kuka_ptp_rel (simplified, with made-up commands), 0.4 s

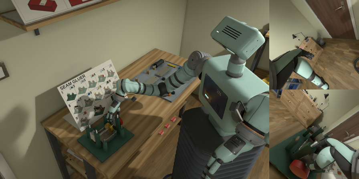R joints 28 24 -3 98 70 -99 13, 521 -221 106, 1 1 -100, 82 57 2, 34, tips 12 16 104, 18 62 106, 3 63 106. L joints 116 119 -70 128 137 -115 92, 318 392 476, 0 0 -100, -94 -34 0, 81, tips 13 10 103, 18 -89 104, 3 -90 105. Torso joints 308. Base. Camera 608 659 992, -18 -77 -61, -97 23 0

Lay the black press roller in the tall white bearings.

R: PTP_REL {A1 0.93, A2 0.81, A3 0.08, A4 1.11, A5 1.67, A6 -2.11, A7 2.19}
R: GRIP(37.2)
R: SET_thumb({thumb_x 0.9, thumb_y -0.5, thumb_z 0.0})
R: SET_index({index_x 0.0, index_y 1.3, index_z 0.0})
R: SET_middle({middle_x 0.0, middle_y 1.3, middle_z 0.0})
